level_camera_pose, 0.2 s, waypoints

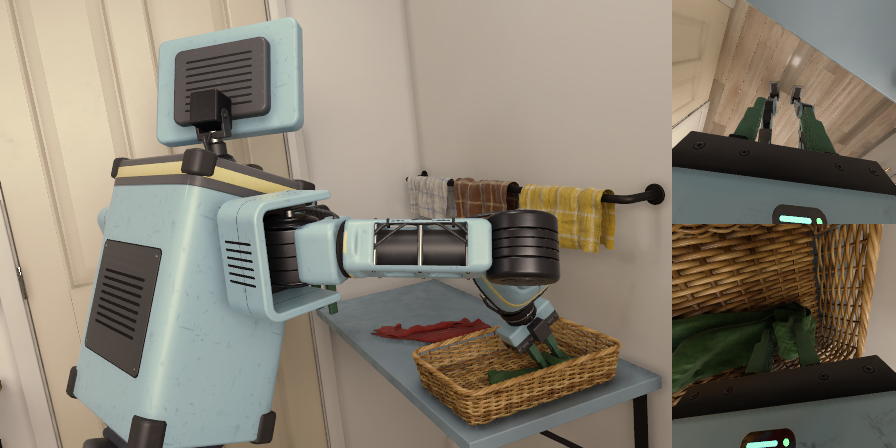R 372 508 1031, 46 87 16, 82 -49 29, 28. L -76 410 1235, 1 100 0, 58 0 -81, 49. Base. Camera 1352, -2 17 98, 99 13 0
R593627508546587516582451529028 L481602559501600500558500419049 B500500500

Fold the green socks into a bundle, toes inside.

R589625507543589515585455527029
